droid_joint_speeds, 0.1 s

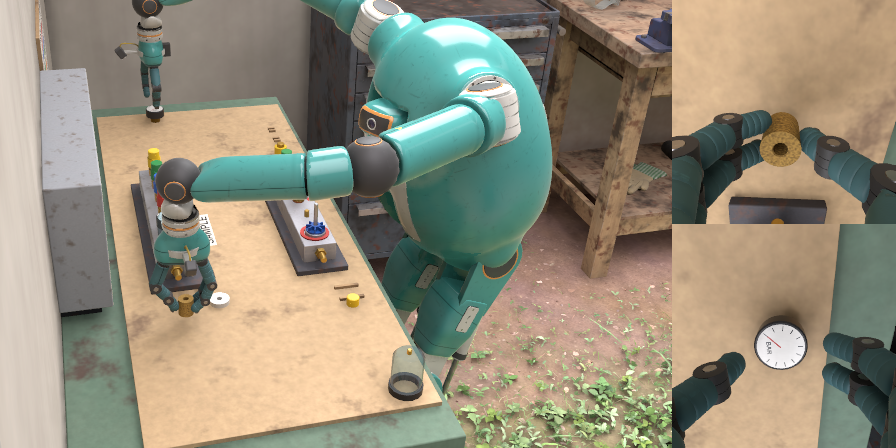R joints 112 87 -121 70 119 -70 89, 493 -551 74, 0 0 -100, -6 -100 0, 53, tips 0 -35 146, 12 34 147, -12 34 147. L joints 97 50 -81 54 -83 84 18, 629 268 53, 0 -1 -100, 99 -11 0, 18, tips 0 18 145, 12 -16 146, -12 -18 147. Torso joints 457. Base. Camera 909 1496 973, -35 -78 -52, -92 39 5

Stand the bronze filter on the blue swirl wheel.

[-0.04, -0.03, 0.00, -0.04, 0.03, 0.01, -0.02, 0.58, 0.000, 0.000, 0.000, 0.000, 0.000, 0.000, 0.000, 0.000, 0.000, 0.20, 0.48, -0.08, 1.15, 0.13, 0.04, 0.72, 0.98, 0.000, 0.000, 0.000, 0.000, 0.000, 0.000, 0.000, 0.000, 0.000, 0.003, 0.000, 0.000, 0.00]
